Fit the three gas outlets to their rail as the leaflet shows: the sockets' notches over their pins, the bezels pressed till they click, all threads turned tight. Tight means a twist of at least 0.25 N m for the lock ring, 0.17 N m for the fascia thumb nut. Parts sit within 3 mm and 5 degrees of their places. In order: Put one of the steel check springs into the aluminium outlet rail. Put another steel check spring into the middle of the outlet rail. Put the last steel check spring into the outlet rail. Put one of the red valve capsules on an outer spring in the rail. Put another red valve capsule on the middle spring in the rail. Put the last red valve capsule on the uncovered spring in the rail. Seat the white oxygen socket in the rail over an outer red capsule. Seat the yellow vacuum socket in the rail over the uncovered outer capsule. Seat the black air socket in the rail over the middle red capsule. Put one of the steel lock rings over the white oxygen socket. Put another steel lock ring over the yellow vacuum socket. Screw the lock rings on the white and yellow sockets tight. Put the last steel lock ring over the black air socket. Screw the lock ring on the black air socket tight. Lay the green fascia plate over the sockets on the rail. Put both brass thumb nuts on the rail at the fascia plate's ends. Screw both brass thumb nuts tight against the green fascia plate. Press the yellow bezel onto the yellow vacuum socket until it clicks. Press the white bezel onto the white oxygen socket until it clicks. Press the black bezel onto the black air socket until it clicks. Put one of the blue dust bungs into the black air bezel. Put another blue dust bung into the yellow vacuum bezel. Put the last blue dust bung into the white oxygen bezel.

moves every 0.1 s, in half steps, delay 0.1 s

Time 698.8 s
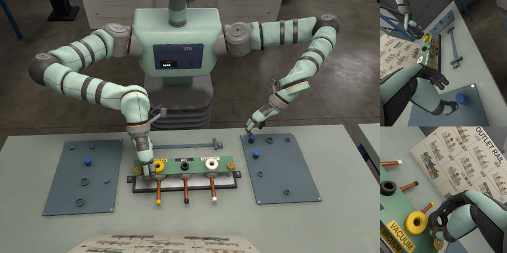C549 R480666356499600501521501402032t513517604i520561605m505562605e403616403 L562673400500600500586500550036t513485605i520437605m505437605e622612470

R594496527
R590498525
R571504520
R543508514
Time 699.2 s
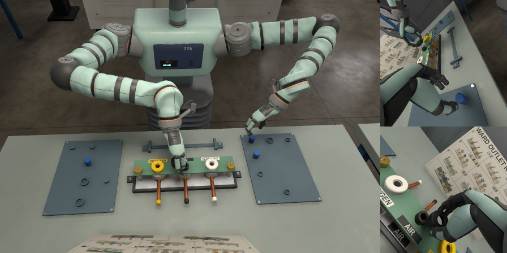C549 R499666361499600501522501402032t513517604i520561605m505562605e420615398 L562673400500600500586500550036t513485605i520437605m505437605e622612470

R519508507
hold
R497498502499500498500
hold
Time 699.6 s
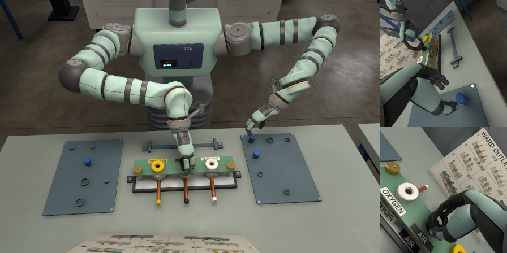C549 R501667362500600500521500402032t513517604i520561605m505562605e422615398 L562673400500600500586500550036t513485605i520437605m505437605e622612470

hold
hold
hold
R495498503 L498496501
hold
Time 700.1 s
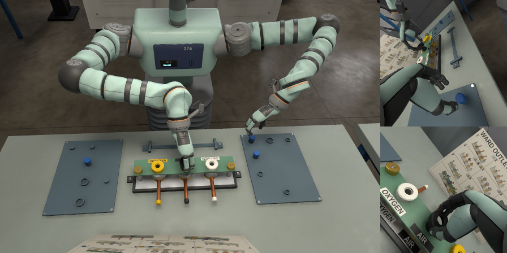C549 R501667362500600500522500402032t513517604i520561605m505562605e422616397 L562673400500600500586500550036t513485605i520437605m505437605e622612470

hold
hold
R496502500
R496508500
R497512502
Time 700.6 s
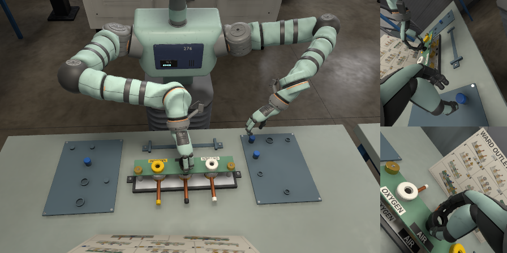C549 R501668362500600500521500402032t513517604i520561605m505562605e422616397 L562673400500600500586500550036t513485605i520437605m505437605e622612470

R497516502
R497518502
R499516503
R498514501
